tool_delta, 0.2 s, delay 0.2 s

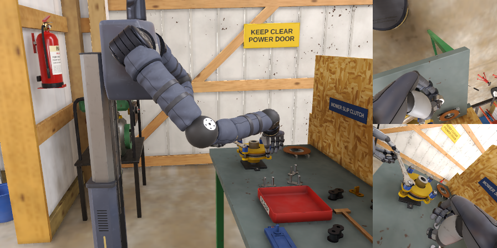R 318 429 1232, 8 98 19, 36 -21 91, 18, tips 15 30 125, 21 63 125, 4 63 125, -12 64 122, -27 66 109. L 157 444 1516, 88 13 45, 11 -99 7, 0, tips 16 -39 123, 20 -51 124, 4 -55 126, -13 -52 122, -28 -69 109. Base. Camera 553, -1 24 97, 100 3 0

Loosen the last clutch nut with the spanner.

R502498498500500500499t500500500i500500499m500500500r500499500l500500500 L486492438499533495500t502474488i499510495m500510495r501506498l500500500 B500500500
